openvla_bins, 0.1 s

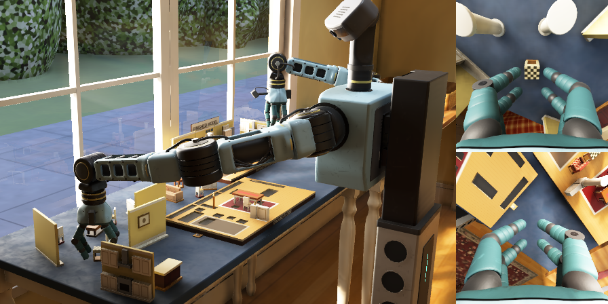R 168 -97 2123, -1 96 27, -24 -26 93, 16, tips 19 -17 131, 19 16 131, -19 16 131, -19 -17 131. L -333 251 1518, -1 96 27, 100 -1 6, 33, tips 19 25 131, 19 -24 131, -19 -24 131, -19 24 131. Base. Camera 671, 1 -96 -27

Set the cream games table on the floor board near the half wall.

128 128 128 128 128 128 39 128 128 128 128 128 128 128 128 128 128 128 128 128 128 128 128 128 128 63 128 124 128 128 132 128 128 132 128 128 124 128 128 128 128
